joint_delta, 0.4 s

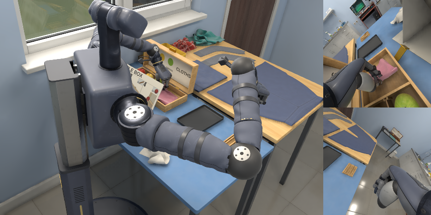R joints 101 57 -74 117 -101 85 -132, 505 -203 396, 0 0 -100, 98 21 0, 0, tips 21 44 80, 17 48 124, 6 44 74, -10 41 66, -23 38 59. L joints 65 76 -91 77 132 -57 -90, 461 450 65, 0 0 -100, -34 94 0, 0, tips 15 -38 124, 24 -52 125, 6 -52 125, -10 -43 56, -22 -41 51. Torso joints 698. Base. Camera -188 -912 1061, 35 72 -60, 92 -39 7

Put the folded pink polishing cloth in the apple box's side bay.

Ri500500500m500500500r500500500l500500500 L496496501492503500494500t505461478i494519491m499518489r500500500l501501500 B500500500
